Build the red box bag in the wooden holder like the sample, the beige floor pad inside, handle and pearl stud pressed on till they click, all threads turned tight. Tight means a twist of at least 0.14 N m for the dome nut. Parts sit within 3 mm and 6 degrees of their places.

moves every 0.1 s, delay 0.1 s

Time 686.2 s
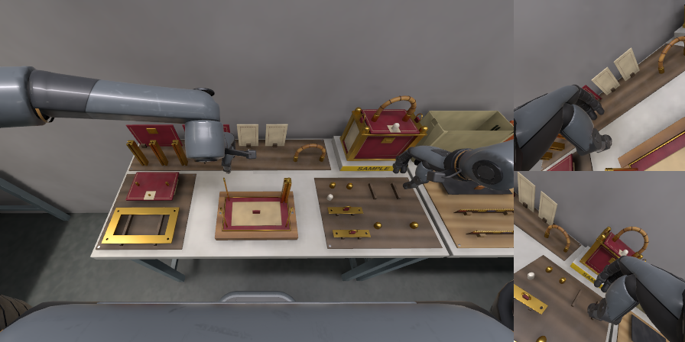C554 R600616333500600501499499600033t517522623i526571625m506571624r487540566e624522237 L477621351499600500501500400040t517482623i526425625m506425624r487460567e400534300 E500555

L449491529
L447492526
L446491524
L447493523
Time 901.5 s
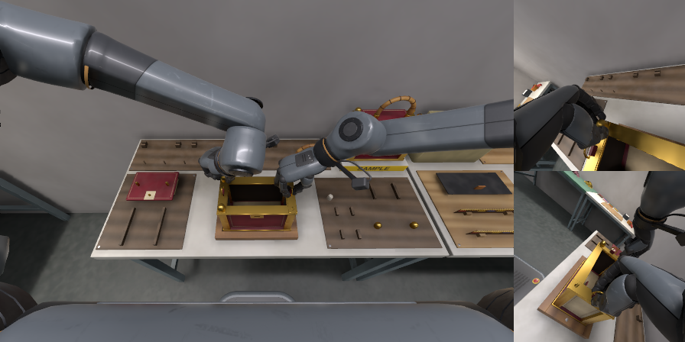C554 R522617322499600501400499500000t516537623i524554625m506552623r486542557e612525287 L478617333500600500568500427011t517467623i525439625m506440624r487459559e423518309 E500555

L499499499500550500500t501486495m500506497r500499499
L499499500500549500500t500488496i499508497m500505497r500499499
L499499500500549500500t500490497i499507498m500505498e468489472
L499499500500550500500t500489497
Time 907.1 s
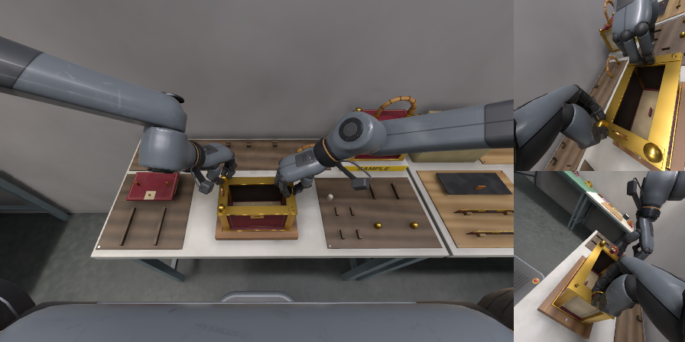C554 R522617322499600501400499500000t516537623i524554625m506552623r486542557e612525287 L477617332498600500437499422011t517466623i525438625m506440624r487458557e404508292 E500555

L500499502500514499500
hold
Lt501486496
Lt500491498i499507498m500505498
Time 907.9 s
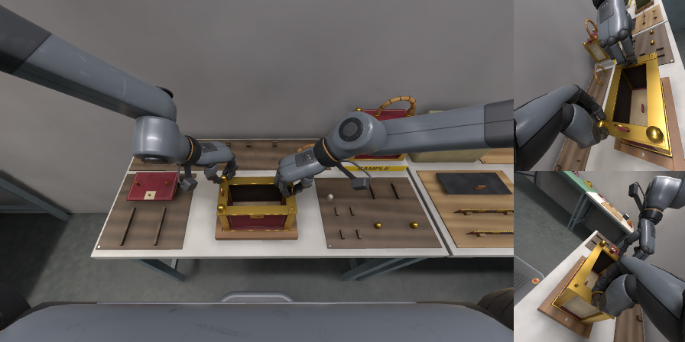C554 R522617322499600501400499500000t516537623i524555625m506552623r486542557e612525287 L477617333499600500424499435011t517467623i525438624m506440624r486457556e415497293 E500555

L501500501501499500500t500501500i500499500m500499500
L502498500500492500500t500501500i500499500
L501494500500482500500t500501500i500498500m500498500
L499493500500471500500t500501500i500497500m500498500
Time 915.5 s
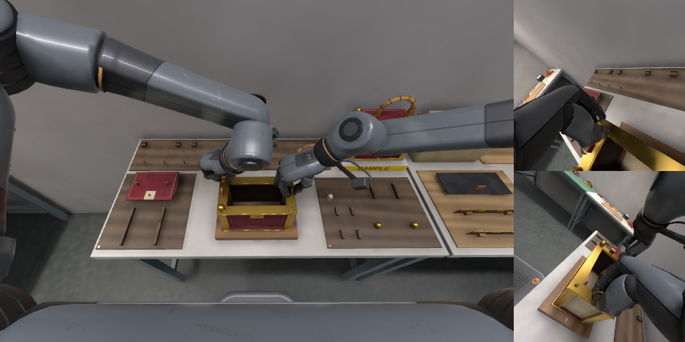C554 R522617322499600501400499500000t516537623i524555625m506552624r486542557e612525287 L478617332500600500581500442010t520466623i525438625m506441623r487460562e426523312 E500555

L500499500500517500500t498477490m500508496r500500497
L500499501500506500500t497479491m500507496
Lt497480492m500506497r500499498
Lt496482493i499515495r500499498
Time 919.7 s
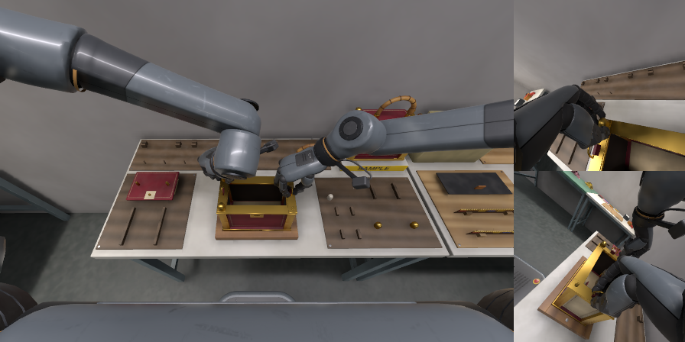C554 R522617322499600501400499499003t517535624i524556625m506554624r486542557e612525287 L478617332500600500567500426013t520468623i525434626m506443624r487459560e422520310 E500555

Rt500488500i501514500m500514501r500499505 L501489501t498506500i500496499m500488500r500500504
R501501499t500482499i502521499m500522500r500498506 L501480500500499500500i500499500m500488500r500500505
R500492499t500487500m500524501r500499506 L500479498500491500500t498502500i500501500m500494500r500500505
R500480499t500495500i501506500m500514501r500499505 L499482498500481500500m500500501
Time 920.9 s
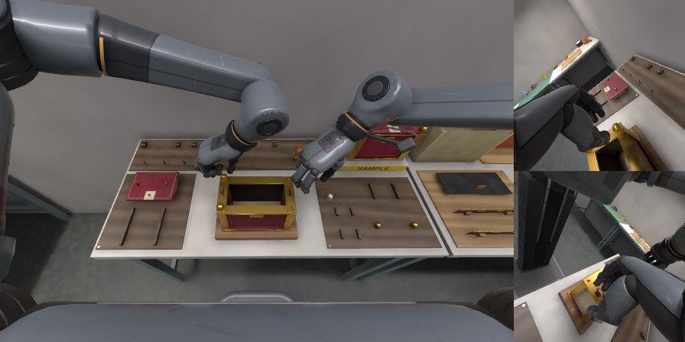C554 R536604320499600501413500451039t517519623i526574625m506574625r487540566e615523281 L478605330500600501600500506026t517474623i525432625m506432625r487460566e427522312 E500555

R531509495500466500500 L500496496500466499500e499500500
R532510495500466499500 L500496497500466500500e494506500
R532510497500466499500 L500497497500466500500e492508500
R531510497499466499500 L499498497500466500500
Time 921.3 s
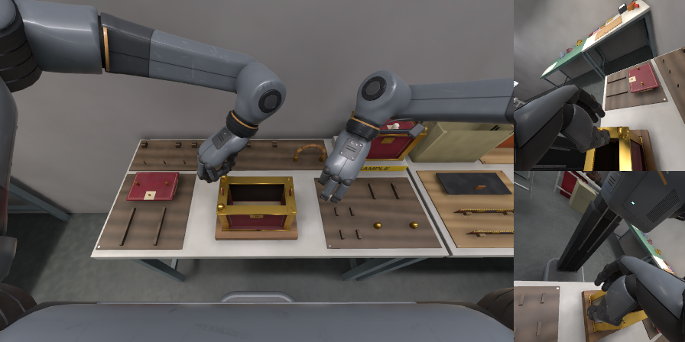C554 R550608319499600501447500415039t517519623i526574625m506574625r487540566e613524285 L478603328500600501584499555026t517474623i525432625m506432625r487460566e427522312 E500555

R531510496499466499500 L499498497500468500500
R531511495500466499500 L500499496500470500500
R531513496500466499500 L501499496500475500500
R530515496500465499500 L500500497500479500500
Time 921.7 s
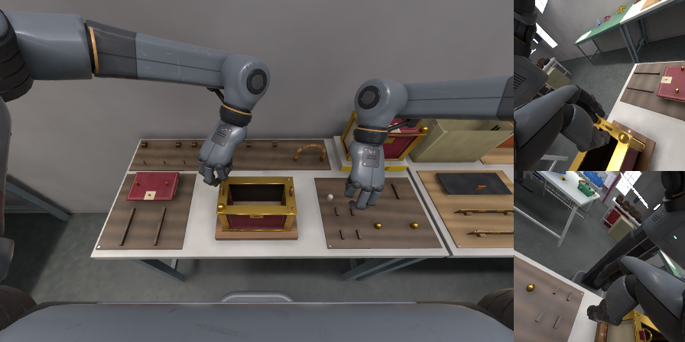C554 R563612317499600501494501400039t517519623i526574625m506574625r487540566e612525286 L478603327499600501549499587026t517474623i525432625m506432625r487460566e422525311 E500555

R528517496500465499500e498498502 L500501497500477499500
R526519496500466499500 L500501497500472499500
R524521497500466499500 L499501497500469500500
R524523497500466500500 L499502497500467500500
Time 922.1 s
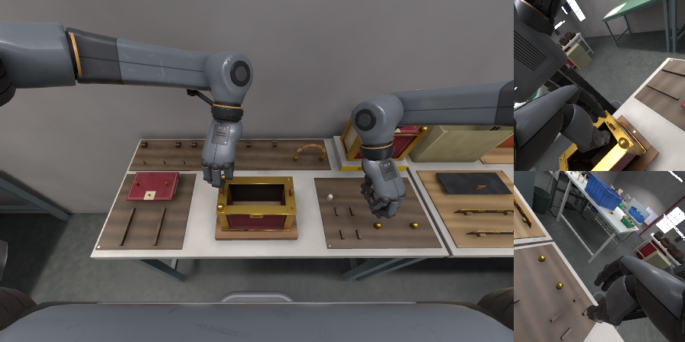C554 R575619316499600501543501410039t517519623i526574625m506574625r487540566e612525286 L478603325499600501514499599026t517474623i525432625m506432625r487460566e415527309 E500555

R523524496500466500500 L500503496500466499500
R523524496500466499500 L501504496500466499500
R522524497500466499500 L500503497499466500500
R521525497500467500500 L499503497499466500500
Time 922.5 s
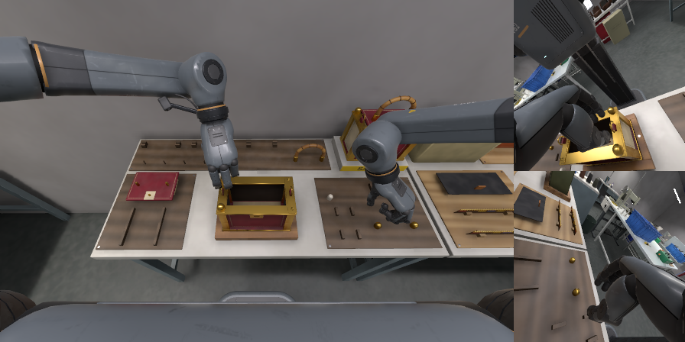C554 R585629315500600500581500442039t517519623i526574625m506574625r487540566e613526285 L478604324499600501464498593026t517474623i525432625m506432625r487460566e405529303 E500555

R518528497500473500500e507510494 L500503497500466499500
R514531497501479500500e503513500 L500503497500466499500
R508529498501488500500 L500504497500466500500
R503523499 L500504497500467500500
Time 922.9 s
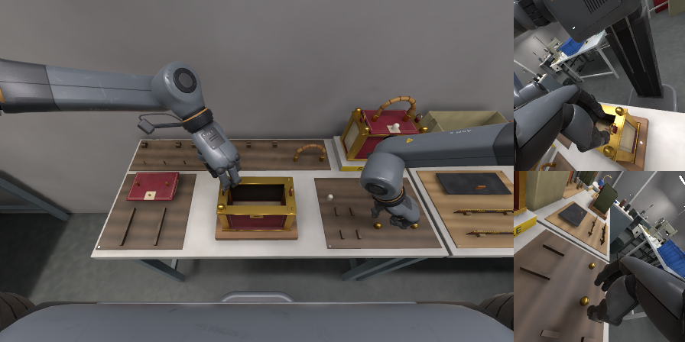C554 R593641314500600500598500479039t517519623i526574625m506574625r487540566e615530284 L478606323499600500423499564026t517474623i525432625m506432625r487460566e395528295 E500555

R501512500500499500500 L500503497500467499500
L499503497500467499500
R500500500 L500504497500472500500
L500507497500479500500
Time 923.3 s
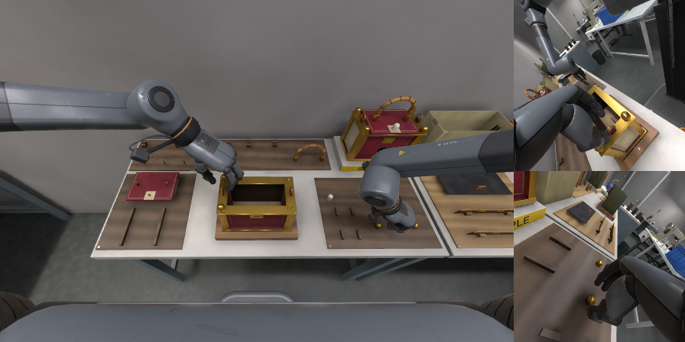C554 R594647313500600500599500484039t517519623i526574625m506574625r487540566e614532286 L478607322499600500402499519026t517474623i525432625m506432625r487460566e388527285 E500555

L500513499500489500500
L500517500500496500500
L500519500
L500517500
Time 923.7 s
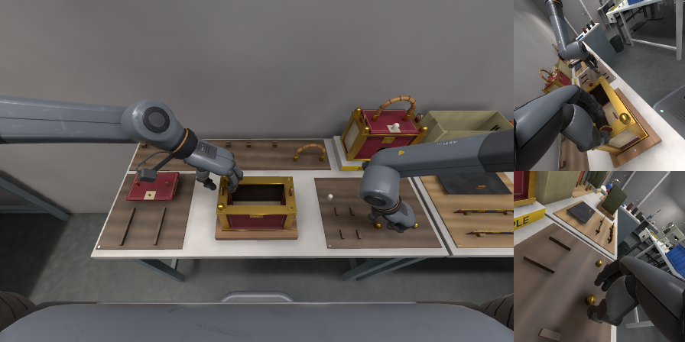C554 R594647314500600500599500484039t517519623i526574625m506574625r487540566e614533286 L478612321499600500400499499026t517474623i525432625m506432625r487460566e387527283 E500555

L500510500
hold
hold
L500500500
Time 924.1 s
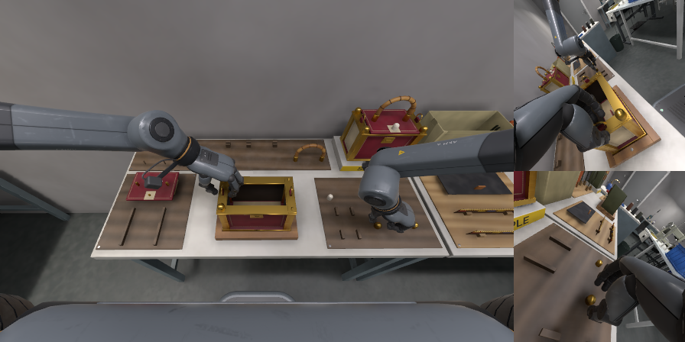C554 R594647314500600500599500484039t517519623i526574625m506574625r487540566e614533286 L478617321499600500400499499026t517474623i525432625m506432625r487460566e387529285 E500555

R500501500t500502500i500497500m500497500 Lt500498500i500503500m500504500
R499506500t500508500i499491500m500491500 Lt500496500i499506500m500506500
R499512500t500511500i499488500m500488500 L500500500500499500500t500496500m500506500
R499514500501500500500t500511500i499489500m500489500 L500500500500500500500t500496501i499506500m500506500
R500512500t500508500i499494500m500494500 Lt500497501i499506500m500506500
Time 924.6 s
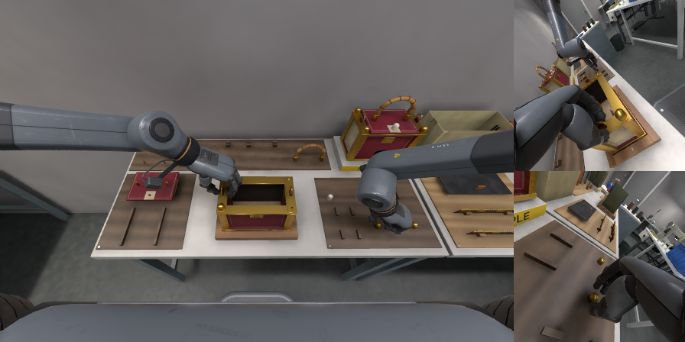C554 R594650314500600501599500484021t517527623i525564625m506564625r487540566e613534288 L478617321499600500400499498017t517471623i525437625m506438625r487460566e387529285 E500555

R500507499t500503500i500497500m500497500 Lt500496500i499506500m500506500
Rt501502499i500497499m500497499 L500499500500499500500t500494499i499506499m500506499
Rt502512496i499492497m500493497r500500498 L500500500500500500500t500493499i499506499m500506499
R500501500t502521493i499489496m500490495r500500497 Lt500495500i500505500m500501500
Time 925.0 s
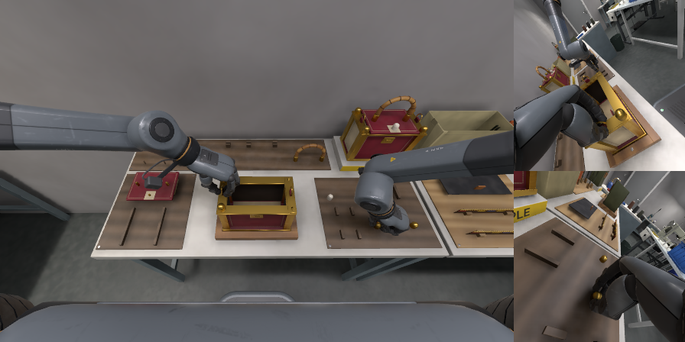C554 R594653314500600501599500484013t517530624i525560625m506560625r487540566e613536289 L478617321499600500400499498005t517465624i524444625m506444625r487460566e388529285 E500555

Rt502519494 L500502500t501494498i500503499m500504498
Rt502519493m500491496r500500497 L499504500t503477490i499510495m500512493r500500498
Rt502518494r500500497 L499505501t505464480i499518490m500519488r500500497
Rt502517494 L500505501501501499500t506461477i498520489m500520487
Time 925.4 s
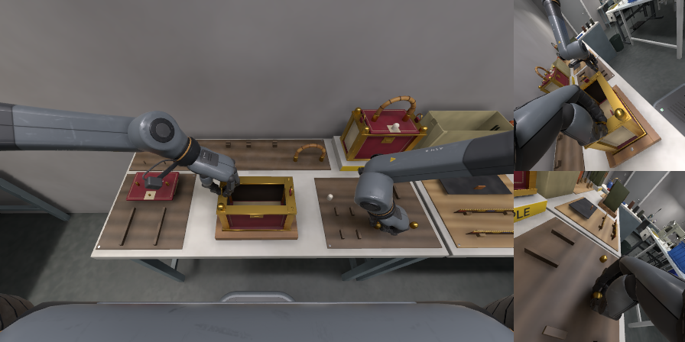C554 R594653314500600501599500484011t517532623i525560624m506559624r487540562e613536289 L478618321499600500400499499000t517463623i524447624m506446624r487460565e388529285 E500555

R500499500r500500497 L500505501m500520488r500500497
R500495500t502516495i499491497m500492497 L500505501500500500500r500500497
R500487501t501515495r500501497
R499478502500499500500 Lr500500497
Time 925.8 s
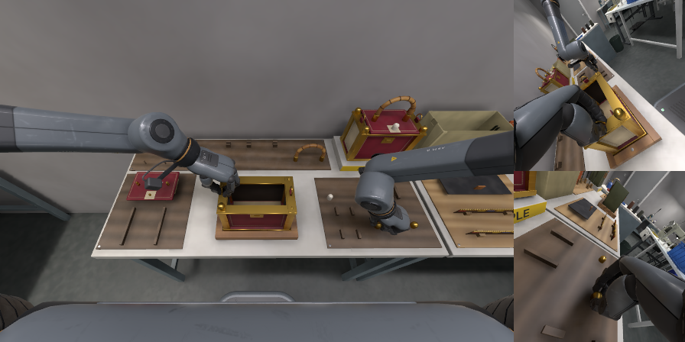C554 R594651314500600501599500484011t517532623i525560624m506559624r487540559e613536289 L478618322500600501400500500000t516462622i524447624m506446624r487460561e387530285 E500555

R495466506500494500500t501514496i499492498m500493497
R490460511499486500500r500501499
R484464518499477499500t502513496 Lt508462478r500499498
R479471523500469499500t502512496i499493497m500494497r500501499e498482495
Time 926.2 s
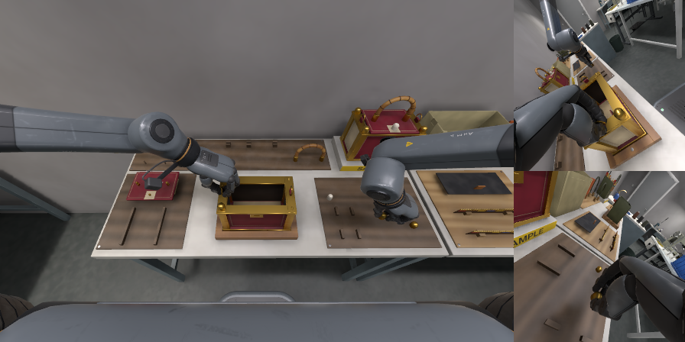C554 R591637317500600501600500498011t516532623i525559625m506559625r487542557e616528283 L478618322500600501400500500000t516462622i524447624m506446624r487460559e387530286 E500555

R476475525500466500500t501511497i500494498m500494498r500501499
R476475525499465500500t501510497m500495498 Lr500499499
R476475524500465500500t501512497m500494498
R474477522500466500500
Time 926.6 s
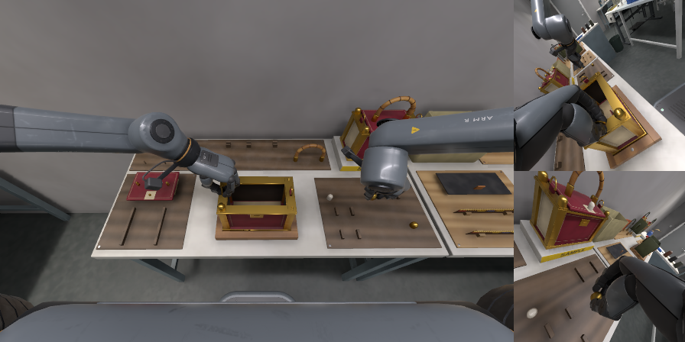C554 R581625327500600501588499547012t517531623i525560625m506559625r486543556e615522280 L478618322500600501400500500000t516462622i524447624m506446624r487458557e387530285 E500555

R471479518500466500500
R468481515500465500500t501511497
R465483510500465501500t501510497m500495497e501492490
R462485505500465501500t501509497i500495498e499492493
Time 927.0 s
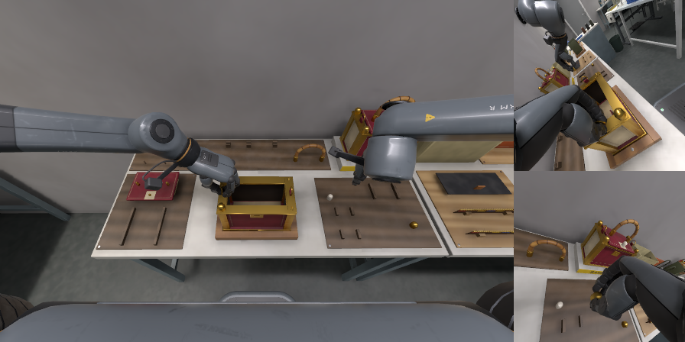C554 R567616334501600501553499585012t516531623i525560625m506559625r486543556e617518275 L478618322500600501400500500000t516462622i524447624m506446624r487458557e387530285 E500555

R461486503500466500500m500495498
R460488501500466500500t501510497i500495498
R459488501499465501500t502515496i499493498m500493498
R459488500499465501500t502517495i499491498m500492497
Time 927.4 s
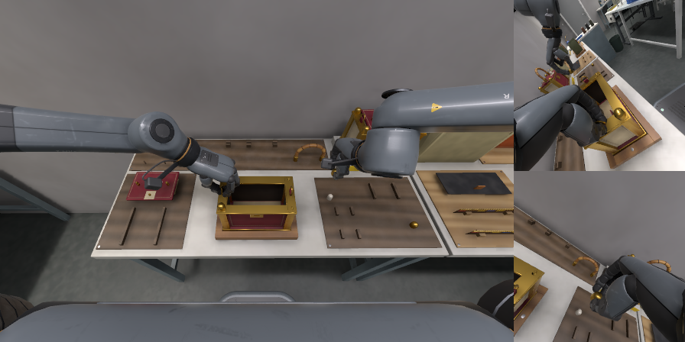C554 R550610334501600501504499600012t516531623i525559624m506559625r486543556e616515274 L478618322500600501400500500000t516462622i524447624m506446624r487458557e387530285 E500555

R459488500500466501500i499491497m500492496e491491509
R459489501500466501500t502515495e488489513
R462491501499468501500t501512496i499492497m500493496
R467495501499472501500t501511497i500494498m500494498
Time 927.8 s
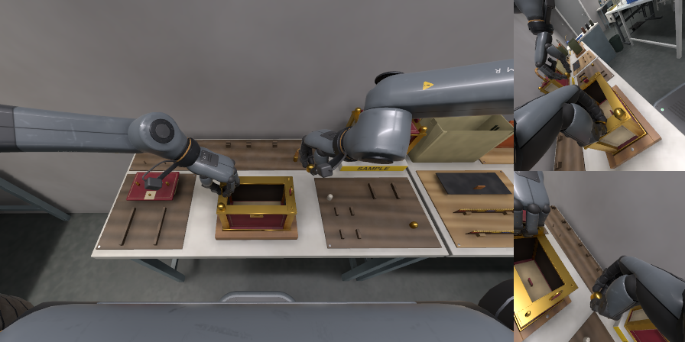C554 R532605334501600502455499589011t517532623i525559625m506559624r486543556e612511278 L478618322500600501400500500000t516462622i524447624m506446624r487458557e387530286 E500555

R476507501500480501500
R485519501500488501500t501513497m500494498
R494524501499494501500
R498522501t501512497
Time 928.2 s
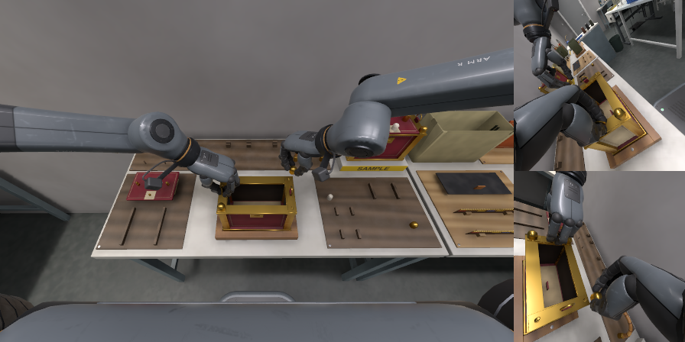C554 R523609334501600502433499574012t516531623i525559625m506559625r486543556e607511285 L478618322500600501400500500000t516462622i524447624m506446624r487458557e387530285 E500555

R500513501t501510497i500495498m500495497
Rt501508498i500496499m500496498
Rt501507498
Rt501508498
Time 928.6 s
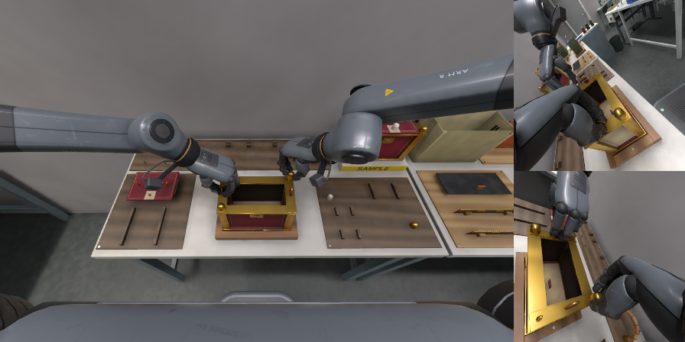C554 R523613334500600501432499574012t516531624i525560625m506559625r486543556e605513289 L478618322500600501400500500000t516462622i524447624m506446624r487458557e387530285 E500555

hold
hold
R501501502
hold
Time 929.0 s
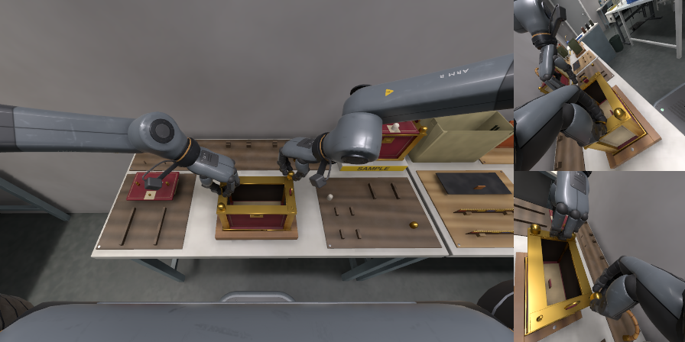C554 R523613334500600501432499574012t516531624i525559625m506559625r486543556e605513289 L478618322500600501400500500000t516462622i524447624m506446624r487458557e387530285 E500555

hold
hold
R499503501
R497504500
R498505500t501507498
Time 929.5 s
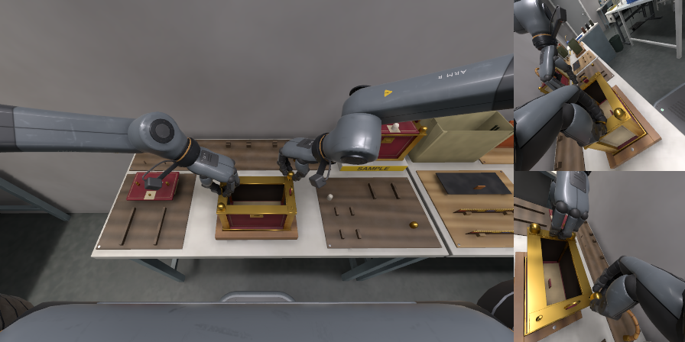C554 R523614334500600501432499574012t516531624i525559625m506559625r486543556e605513289 L478618322500600501400500500000t516462622i524447624m506446624r487458557e387530286 E500555

R499505501
R500505501
R501504501t501509498
R501503501t501511497 Lt509461477i498520490m500519489r500499499
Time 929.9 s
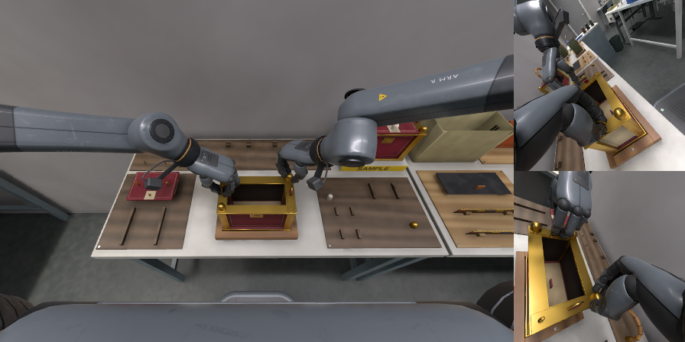C554 R522615334500600501432499574012t516530624i525559625m506559624r486543556e604514291 L478618322500600501400500500000t516462622i524447624m506446624r487458557e387530286 E500555

R501503501499502500500i500496499
R501503501499513499500
R501503501499527499500e497509508
R501503502500542500500t502511497i500495498
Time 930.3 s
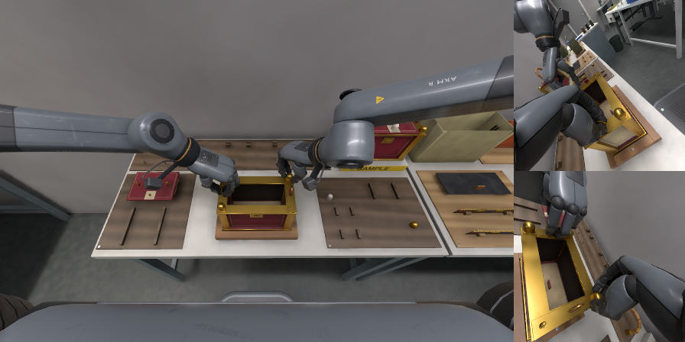C554 R522616334500600500442500582012t516531623i525559625m506559624r486543556e605515291 L478618322500600501400500500000t517462622i524447624m506446624r486457556e387530286 E500555

R501503502501551500500
R502502503501555500500m500495498e469511532
R502502503500556499500t502513496i500494498 Le503498503
R502502502500556499500t502514496i500493498m500494498
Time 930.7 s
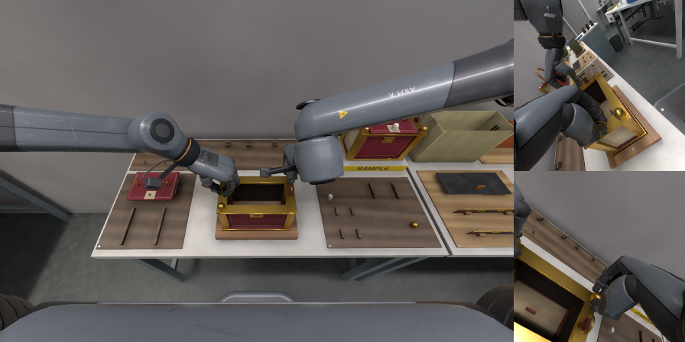C554 R522615334499600501512499599012t517531623i525559624m506559624r486543556e597520301 L478618322500600501400500500000t517462622i524447624m506446624r486457556e387530286 E500555

R503502502500556499500t502515496
R503502502500555499500
R503502501500555499500
R503502501500556499500t501514496i500495498m500496498e477517512
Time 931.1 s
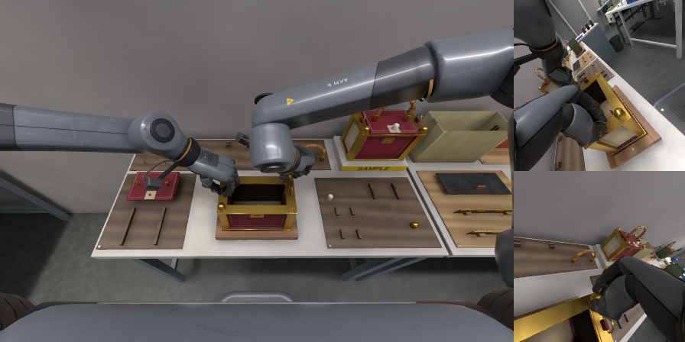C554 R523615334499600501581500559011t517530623i525558624m506558624r486543556e582527312 L478618322500600501400500500000t517462622i524447624m506446624r486457556e388529286 E500555

R503502500500556499500t501513497e477509509
R503502500500555499500t501512497i500496499m500497499e482503506
R503502500499554500500e492505503 L500505501
R502502500499547500500t502511497
